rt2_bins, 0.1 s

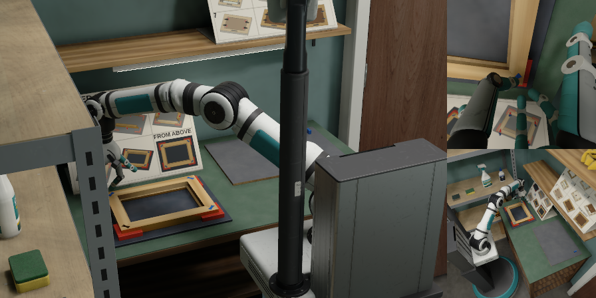R 613 463 61, 4 4 -100, 70 71 6, 25, tips 0 -21 146, 109 -36 133, 12 16 146, -12 17 146, -107 -35 135. Base. Camera -1056 694 976, 84 -31 -44, -35 -94 -2

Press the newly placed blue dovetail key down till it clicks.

0 129 129 125 128 128 128 216 128 128 128 128 128 128 128 128 128 128 128 128 128 128 128 128 128 128
